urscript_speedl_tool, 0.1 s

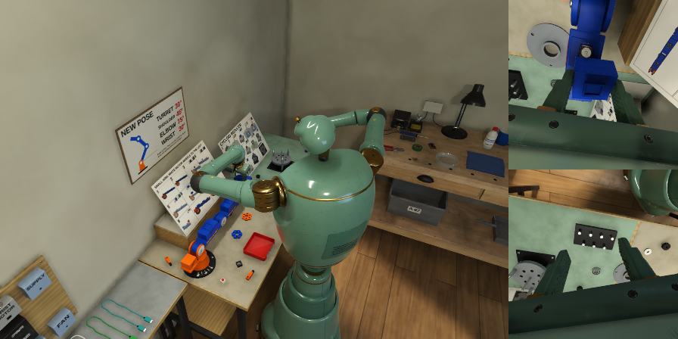R 310 1106 1501, -1 100 0, -4 0 -100, 65. L -87 1154 1399, 4 97 24, -89 -7 45, 50. Base. Camera 1354, -1 62 79, 100 1 0

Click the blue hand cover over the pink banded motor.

speedl(in_tool([0.000, 0.000, 0.000, 0.00, 0.00, 0.00]), a=5) # right
rq_move(104) # right
speedl(in_tool([0.010, -0.006, 0.013, -0.21, 0.04, 0.06]), a=5) # left
rq_move(160) # left
set_base([0.000, 0.000, 0.00])
